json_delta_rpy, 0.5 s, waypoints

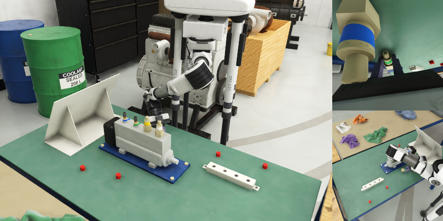R 542 -106 20, 48 40 -79, -64 77 0, 23. Base. Camera 1612 250 809, -83 -26 -48, -30 95 1

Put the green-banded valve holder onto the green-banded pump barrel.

{"arm": {"position": {"x": -2.2, "y": 2.6, "z": 32.4}, "rotation": {"roll": -14.8, "pitch": 8.7, "yaw": 4.7}, "grip": 0.00}}
